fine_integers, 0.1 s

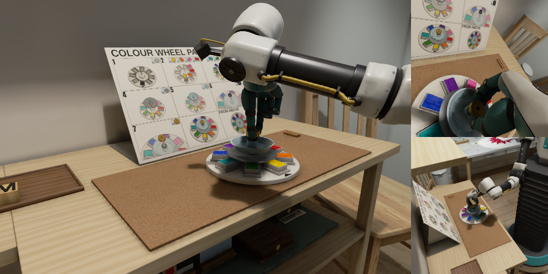R 494 -286 87, 1 1 -100, 14 -99 -1, 22, tips 14 28 124, 24 65 125, 6 65 124, -10 43 56, -22 42 51. Base. Camera 317 296 256, 43 -86 -29, -89 -45 -1
49430,-28627,8742,-31268,-2146,-97,2204,1440,2786,12438,2413,6509,12483,597,6472,12447,-1013,4341,5565,-2189,4204,5095,0,0,0

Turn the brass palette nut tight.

49441,-28738,8751,-31187,3624,13,726,1651,4206,12074,2295,5931,12324,585,5921,12243,-1044,4287,5580,-2148,4203,5098,-8,2,0
